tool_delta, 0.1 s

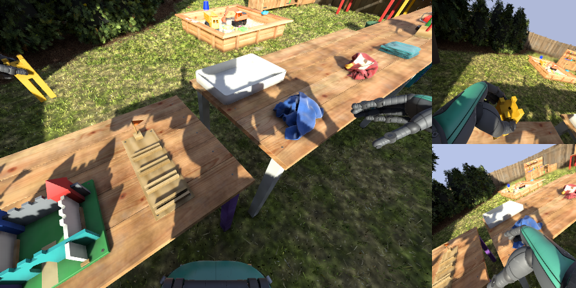R 336 249 270, -81 57 14, 18 1 98, 96, tips 15 -12 123, 21 106 124, 4 106 125, -13 107 122, -28 104 102. L -560 220 463, 55 61 57, 72 0 -70, 39, tips 18 -16 126, 22 -71 126, 5 -70 126, -13 -86 122, -28 -88 109. Base. Head 0 41. Camera 550, 0 77 64, 100 0 0

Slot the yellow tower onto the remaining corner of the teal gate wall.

R499500500t500500500 L501500500500500500485t500487498i500507499m500508498r500500500 B492482559
